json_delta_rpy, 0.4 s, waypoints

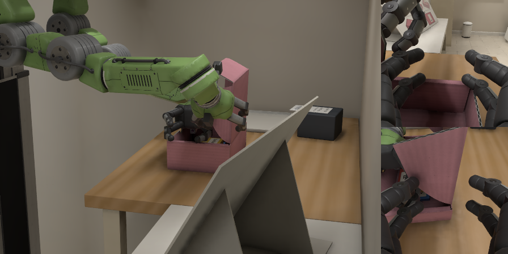R 597 -125 138, 6 84 -53, 100 -6 1, 61, tips 18 -39 147, 18 38 146, -18 37 146, -18 -37 147. L 497 -113 99, 7 -99 -12, -100 -7 -1, 50, tips 18 33 146, 18 -33 146, -18 -34 147, -18 32 147. Base. Camera 867 -1422 464, -25 93 -25, 97 26 0

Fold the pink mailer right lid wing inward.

{"right": {"position": {"x": 9.9, "y": -33.8, "z": 4.1}, "rotation": {"roll": 0.0, "pitch": 0.1, "yaw": 0.1}, "grip": 0.52, "thumb": {"thumb_x": 0.0, "thumb_y": -4.2, "thumb_z": 0.1}, "index": {"index_x": 0.0, "index_y": 5.0, "index_z": 0.0}, "middle": {"middle_x": 0.0, "middle_y": 6.0, "middle_z": 0.0}, "ring": {"ring_x": 0.0, "ring_y": -6.0, "ring_z": 0.0}}, "left": {"position": {"x": -3.4, "y": 39.9, "z": 16.6}, "rotation": {"roll": 0.5, "pitch": 0.3, "yaw": -0.2}, "grip": 0.62, "thumb": {"thumb_x": 0.0, "thumb_y": 16.9, "thumb_z": 0.0}, "index": {"index_x": 0.0, "index_y": -15.7, "index_z": 0.0}, "middle": {"middle_x": 0.0, "middle_y": -17.0, "middle_z": 0.0}, "ring": {"ring_x": 0.0, "ring_y": 17.1, "ring_z": -1.0}}, "base": {"forward": -0.1, "left": 0.0, "turn_left": 0.0}}
